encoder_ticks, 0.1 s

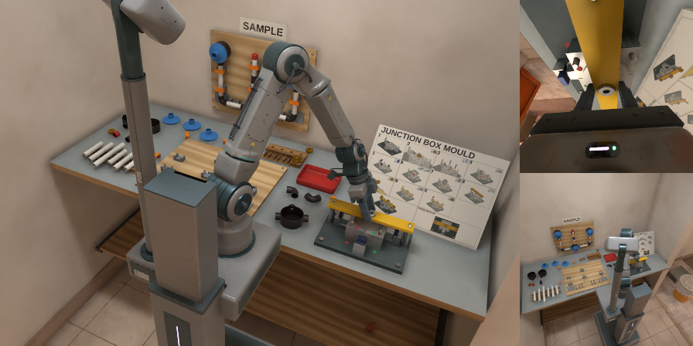R joints 15 26 -28 127 -31 15 -101, 367 -343 954, 0 -43 -90, 100 1 0, 44. Torso joints 559. Base. Camera -770 -467 1868, 74 33 -58, 43 -90 4
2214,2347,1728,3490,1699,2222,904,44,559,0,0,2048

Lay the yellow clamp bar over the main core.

2208,2356,1722,3492,1695,2211,912,34,559,0,0,2048
